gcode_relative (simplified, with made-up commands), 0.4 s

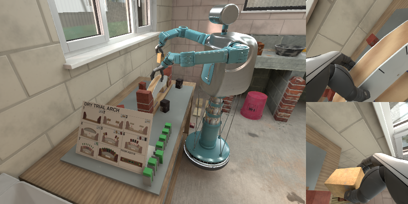R 458 -406 335, -30 -21 -93, 56 -83 0, 50, tips 15 13 125, 22 78 126, 5 78 126. L 518 -85 203, 7 17 -98, -92 39 1, 56, tips 15 -11 125, 21 -81 125, 4 -82 126. Base. Camera 616 1157 709, -4 -86 -50, -100 6 -2

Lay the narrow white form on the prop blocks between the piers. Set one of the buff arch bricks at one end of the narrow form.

T1 G91 G1 X-30.2 Y21.0 Z17.2 A5.1 B-7.1 C13.3 S34.9
T2 G91 G1 X0.5 Y-0.2 Z11.3 A0.0 B0.0 C0.0 S71.4
T2 M100 (thumb) -0.1 4.5 0.1
T2 M100 (index) 0.0 -5.6 0.1
T2 M100 (middle) 0.0 -6.2 0.0
